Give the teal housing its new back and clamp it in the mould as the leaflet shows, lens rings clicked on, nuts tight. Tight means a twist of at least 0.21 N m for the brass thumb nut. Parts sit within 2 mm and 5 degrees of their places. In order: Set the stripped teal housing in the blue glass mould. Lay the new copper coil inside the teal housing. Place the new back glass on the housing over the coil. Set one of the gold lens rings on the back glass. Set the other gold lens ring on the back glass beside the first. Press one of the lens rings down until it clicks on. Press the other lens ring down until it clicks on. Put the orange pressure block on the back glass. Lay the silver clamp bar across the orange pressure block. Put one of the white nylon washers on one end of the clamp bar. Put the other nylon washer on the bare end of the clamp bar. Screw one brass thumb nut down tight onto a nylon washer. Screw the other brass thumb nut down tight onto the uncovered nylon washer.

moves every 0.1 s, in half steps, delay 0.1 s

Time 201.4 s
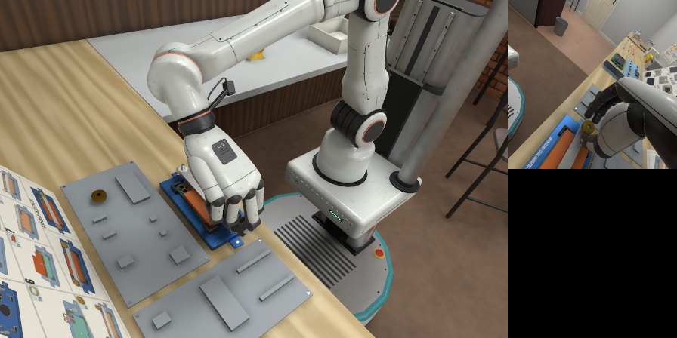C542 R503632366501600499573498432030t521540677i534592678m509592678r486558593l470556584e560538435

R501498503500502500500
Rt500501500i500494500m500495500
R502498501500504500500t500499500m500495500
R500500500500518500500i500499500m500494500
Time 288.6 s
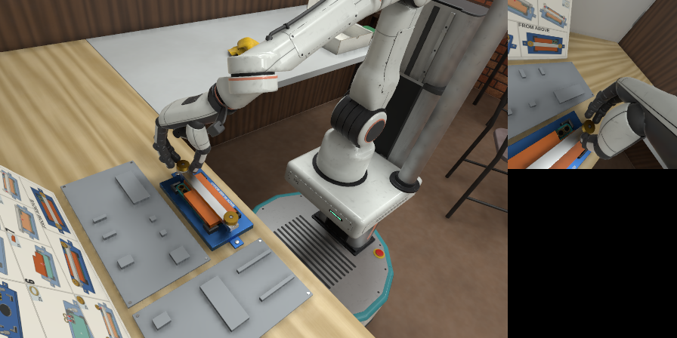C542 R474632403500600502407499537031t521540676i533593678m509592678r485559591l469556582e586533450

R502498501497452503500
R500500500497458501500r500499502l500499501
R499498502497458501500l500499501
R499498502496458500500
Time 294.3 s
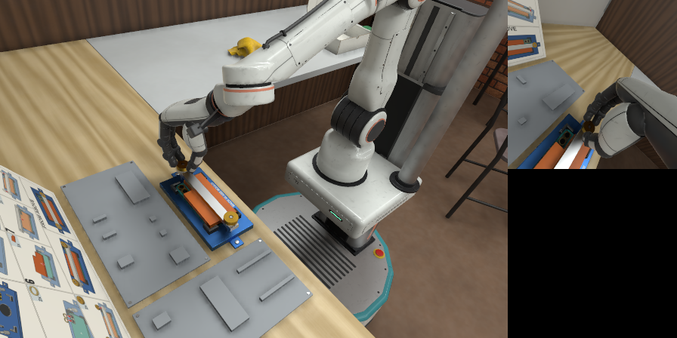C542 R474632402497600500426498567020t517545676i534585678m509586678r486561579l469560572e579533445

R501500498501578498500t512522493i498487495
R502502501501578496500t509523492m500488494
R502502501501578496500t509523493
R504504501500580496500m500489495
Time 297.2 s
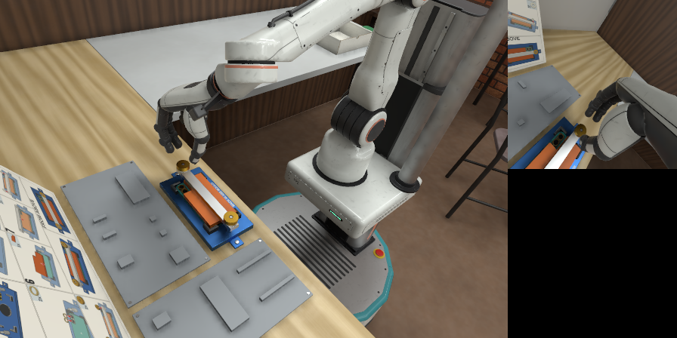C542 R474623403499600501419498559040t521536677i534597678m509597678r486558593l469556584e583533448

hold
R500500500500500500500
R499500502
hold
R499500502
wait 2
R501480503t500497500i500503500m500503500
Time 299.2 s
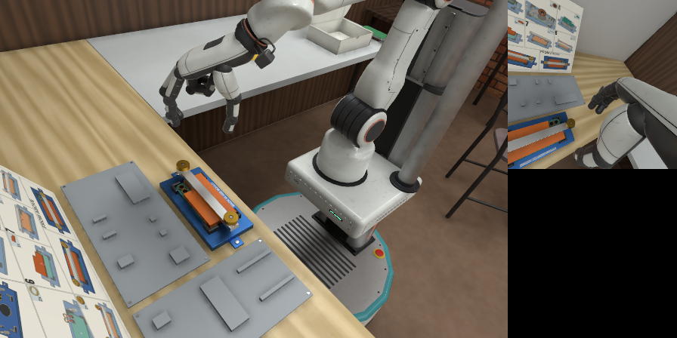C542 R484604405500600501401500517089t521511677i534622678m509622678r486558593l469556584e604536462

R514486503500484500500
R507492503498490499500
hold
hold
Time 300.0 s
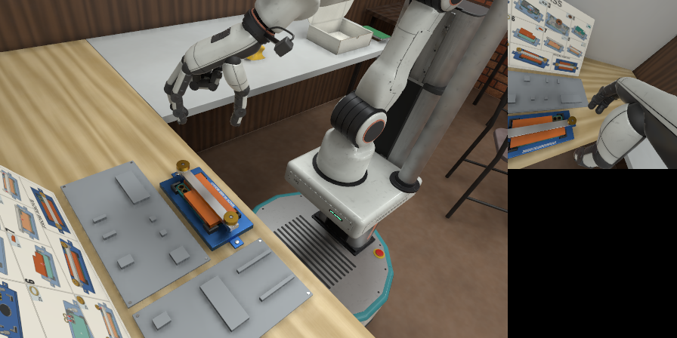C542 R488600406500600500400500502089t521511677i534622678m509622678r486558593l469556584e609537464

hold
hold
hold
hold
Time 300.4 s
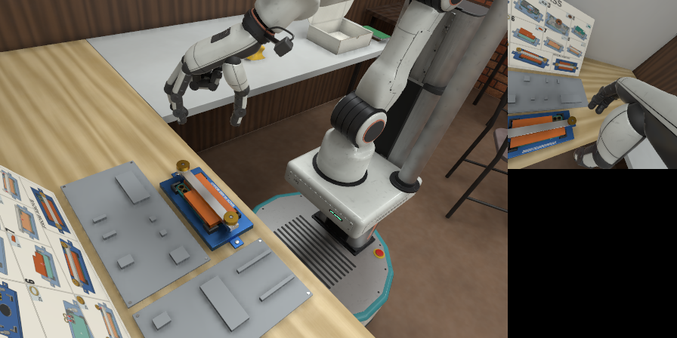C542 R488600406500600500400500502089t521511677i534622678m509622678r486558593l469556584e609537464

done
